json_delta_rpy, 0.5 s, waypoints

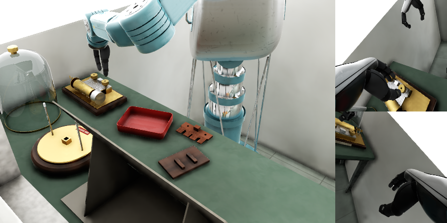R 323 -89 95, 0 0 -100, 100 0 0, 55, tips 15 12 124, 21 82 126, 4 82 125. L 411 232 111, 0 1 -100, -59 81 1, 34, tips 16 -22 125, 24 -71 125, 7 -71 125. Base. Camera -24 1140 617, 19 -80 -57, -98 -22 -1

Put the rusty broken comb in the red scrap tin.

{"right": {"position": {"x": 0.0, "y": 0.3, "z": 0.0}, "grip": 0.58, "thumb": {"thumb_x": 0.1, "thumb_y": -0.7, "thumb_z": 0.2}, "index": {"index_x": 0.0, "index_y": 1.0, "index_z": 0.0}, "middle": {"middle_x": 0.0, "middle_y": 0.2, "middle_z": 0.0}}, "left": {"position": {"x": 0.9, "y": -1.1, "z": 8.1}, "rotation": {"roll": -0.2, "pitch": -0.2, "yaw": 55.8}, "thumb": {"thumb_x": 0.0, "thumb_y": 0.1, "thumb_z": 0.1}, "index": {"index_x": 0.0, "index_y": 0.1, "index_z": 0.0}, "middle": {"middle_x": -0.6, "middle_y": 0.5, "middle_z": -0.6}}}
